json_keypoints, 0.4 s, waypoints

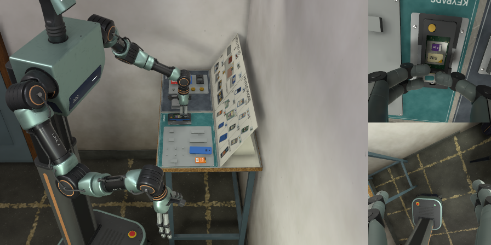R 566 -248 1113, 21 21 -96, 3 -98 -21, 126, tips 0 -75 146, 12 74 147, -12 74 147. L 306 554 861, -1 -4 -100, -39 92 -3, 10, tips 0 16 130, 12 -7 130, -12 -15 131. Base. Camera 895 -1012 2269, -26 70 -66, 94 34 -1
{"right": {"points": [540.8, -273.3, 1228.0, 563.2, -176.9, 1128.3, 568.2, -319.8, 1098.3], "thumb": [0.0, -74.9, 145.6], "index": [11.5, 73.7, 146.7], "middle": [-11.5, 73.7, 146.7]}, "left": {"points": [307.5, 559.5, 980.5, 300.0, 568.0, 860.1, 311.6, 540.6, 861.1], "thumb": [0.0, 15.8, 130.2], "index": [11.5, -7.4, 129.7], "middle": [-11.5, -14.9, 131.2]}, "base": [0.0, 0.0, 0.000]}

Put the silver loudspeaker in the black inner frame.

{"right": {"points": [540.7, -273.4, 1228.0, 563.0, -177.1, 1128.2, 568.0, -320.0, 1098.3]}, "left": {"points": [308.9, 567.2, 969.7, 302.6, 576.4, 849.4, 311.7, 549.9, 850.2], "thumb": [0.0, 14.6, 128.7], "index": [11.5, -7.7, 129.6], "middle": [-11.5, -12.6, 130.6]}, "base": [0.1, -0.3, -0.001]}
